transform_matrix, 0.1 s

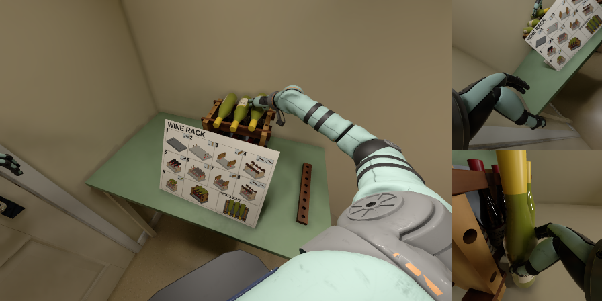R 593 -469 221, 55 -43 -72, 70 70 12, 51, tips 14 7 105, 20 70 105, 6 71 105. L 473 320 321, 0 0 -100, -63 78 0, 63, tips 13 -1 105, 21 -77 105, 6 -77 106. Base. Head -27 46. Camera 79 -37 639, 60 -31 -73, -45 -89 1
right matrix: -0.451 0.704 0.550 0.593 0.568 0.701 -0.431 -0.469 -0.689 0.118 -0.715 0.221; gripper: 0.051; thumb: 0.014 0.007 0.105; index: 0.020 0.070 0.105; middle: 0.006 0.071 0.105
left matrix: -0.781 -0.625 0.001 0.473 -0.625 0.781 0.004 0.320 -0.003 0.003 -1.000 0.321; gripper: 0.063; thumb: 0.013 -0.001 0.105; index: 0.021 -0.077 0.105; middle: 0.006 -0.077 0.106
base: 0.000 0.000 0.000
head: -0.467 0.800

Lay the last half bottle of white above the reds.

right matrix: -0.453 0.702 0.550 0.592 0.565 0.703 -0.432 -0.468 -0.690 0.115 -0.715 0.207; gripper: 0.036; thumb: 0.013 0.039 0.098; index: 0.019 0.054 0.103; middle: 0.005 0.055 0.102
left matrix: -0.781 -0.625 0.001 0.473 -0.625 0.781 0.004 0.320 -0.003 0.002 -1.000 0.321; gripper: 0.062; index: 0.020 -0.077 0.105; middle: 0.006 -0.078 0.106
